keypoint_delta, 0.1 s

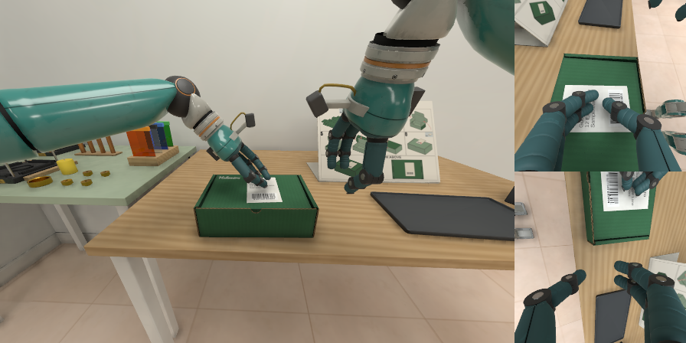R 148 118 264, 3 94 33, 0 -33 94, 40, tips 0 -29 146, 12 28 147, -12 28 147. L 10 178 358, 66 75 2, 1 2 -100, 9, tips 0 12 145, 12 -10 147, -12 -17 149. Base. Head 0 24. Camera 1061, 0 40 92, 100 0 0

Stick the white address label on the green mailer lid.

R499502501501498504501501496t500500500i500500500m500500500 L500516498500500502500500493t500500500m500505499 B500500500
